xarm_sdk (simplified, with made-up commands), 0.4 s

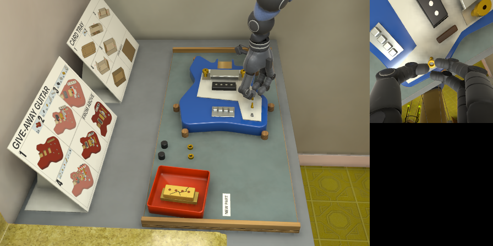R 676 -292 86, -1 0 -100, -42 -91 0, 5, tips 0 -16 159, 15 15 161, -15 8 158. Base. Camera 490 762 911, 29 -68 -67, -93 -35 -5
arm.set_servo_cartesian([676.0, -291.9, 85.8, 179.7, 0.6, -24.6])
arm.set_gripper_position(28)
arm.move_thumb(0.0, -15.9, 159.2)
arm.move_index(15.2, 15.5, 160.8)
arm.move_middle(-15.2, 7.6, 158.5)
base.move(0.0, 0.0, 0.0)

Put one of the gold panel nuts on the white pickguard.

arm.set_servo_cartesian([678.8, -292.5, 76.6, 180.1, 0.4, -24.6])
arm.set_gripper_position(0)
arm.move_thumb(0.0, -11.4, 156.6)
arm.move_index(15.2, 8.7, 157.2)
arm.move_middle(-15.2, 7.8, 159.0)
